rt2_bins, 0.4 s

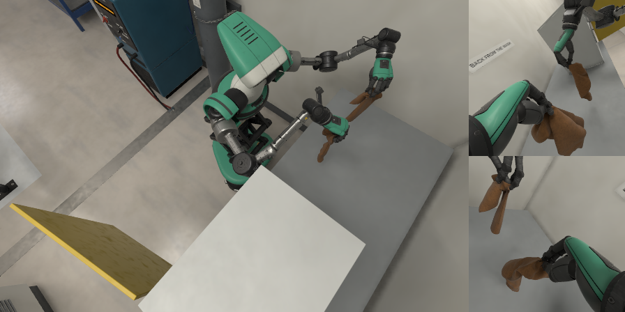R 526 6 1133, 15 8 -99, 87 47 17, 0, tips 16 50 120, 23 59 127, 5 55 126, -13 48 121, -27 49 109. L 532 248 1173, 16 -30 -94, -45 82 -34, 0, tips 11 -60 116, 20 -40 119, 3 -64 128, -12 -50 122, -27 -52 109. Base. Camera 539 -602 1993, -30 28 -91, 76 65 -5

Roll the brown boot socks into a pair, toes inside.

0 117 95 132 128 128 130 255 128 128 128 128 128 128 128 128 128 128 128 128 128 128 128 120 144 101 139 132 98 255 128 128 128 128 128 128 128 128 128 128 128 128 128 128 128 128 128 128
